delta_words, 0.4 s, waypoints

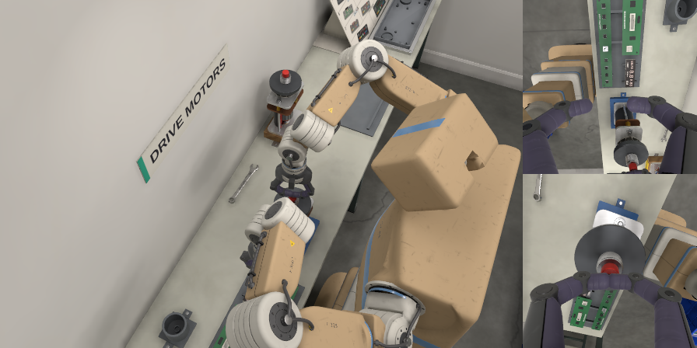R 42 1142 691, -1 100 0, 98 1 -18, 0, tips 0 -7 126, 0 4 126. L -20 1073 440, 0 100 0, -90 0 43, 37, tips 0 27 130, 0 -27 130. Base. Camera 1388, -3 83 56, 100 4 0

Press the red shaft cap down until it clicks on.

R up 1 away 1 tipaway 0t500508496i500485491 L left 1 away 1t500501499i500499500 B500500500
